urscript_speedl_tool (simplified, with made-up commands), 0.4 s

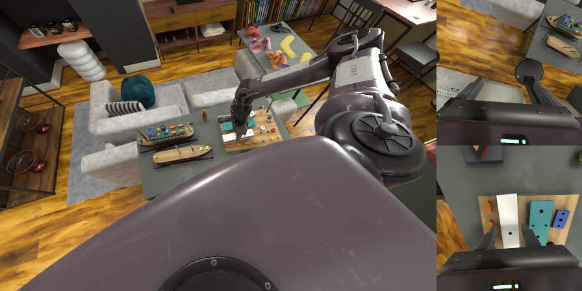R 97 679 389, -1 100 0, -25 0 97, 54. L -480 246 -10, 0 100 0, 85 0 52, 110. Base. Head -31 65. Camera 745, 0 90 43, 100 0 0

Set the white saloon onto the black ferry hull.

right: speedl(in_tool([0.003, 0.003, 0.015, 0.01, -0.02, 0.00]), a=5)
right: rq_move(131)
left: speedl(in_tool([-0.001, 0.000, 0.000, 0.00, 0.00, 0.00]), a=5)
left: rq_move(0)
set_base([0.000, 0.000, 0.000])
set_head([0.00, 0.00])
